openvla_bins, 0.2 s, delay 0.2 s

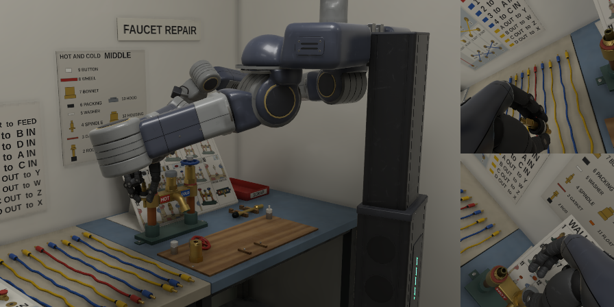R -181 -13 1531, -2 98 20, -90 -11 42, 24, tips 15 27 125, 24 66 125, 6 66 125, -10 40 66, -22 39 59. L -211 105 1332, 0 98 20, 92 8 -39, 11, tips 15 -32 124, 24 -59 125, 6 -57 125, -10 -43 55, -22 -41 51. Base. Camera 1380, 0 -98 -20

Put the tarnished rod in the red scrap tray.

122 148 129 129 125 126 64 128 128 128 128 128 128 128 128 128 128 128 128 128 128 128 128 128 128 128 128 128 0 128 128 128 128 128 128 128 128 128 128 128 128 128 128 128 128 128 128
